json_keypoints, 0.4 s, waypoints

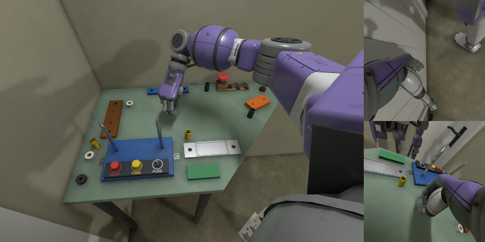R 486 -317 863, 0 0 -100, -34 94 0, 16, tips 15 32 124, 23 63 125, 6 63 125, -10 43 56. L -34 331 404, -62 17 -76, -78 -7 62, 96, tips 15 12 123, 21 -106 124, 4 -106 125, -13 -107 122. Base. Head -42 50. Camera 145 -52 1308, 48 -43 -77, -67 -74 0
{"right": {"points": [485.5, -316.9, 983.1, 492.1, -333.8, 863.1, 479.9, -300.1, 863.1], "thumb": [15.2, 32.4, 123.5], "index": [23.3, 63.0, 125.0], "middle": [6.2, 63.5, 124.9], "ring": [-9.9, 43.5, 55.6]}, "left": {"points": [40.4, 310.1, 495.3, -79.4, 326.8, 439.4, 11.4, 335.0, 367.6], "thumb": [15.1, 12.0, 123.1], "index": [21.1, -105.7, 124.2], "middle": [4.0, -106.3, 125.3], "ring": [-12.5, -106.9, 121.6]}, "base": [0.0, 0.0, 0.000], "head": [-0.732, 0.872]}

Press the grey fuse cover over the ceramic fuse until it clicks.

{"right": {"points": [486.0, -316.7, 983.4, 488.8, -326.3, 863.4, 482.3, -307.4, 863.4], "thumb": [16.1, 47.1, 118.7], "index": [22.1, 56.8, 123.2], "middle": [6.1, 57.4, 122.9]}, "left": {"points": [40.4, 309.4, 495.1, -79.4, 326.7, 439.4, 11.2, 334.8, 367.6]}, "base": [-6.5, 8.8, -0.180]}
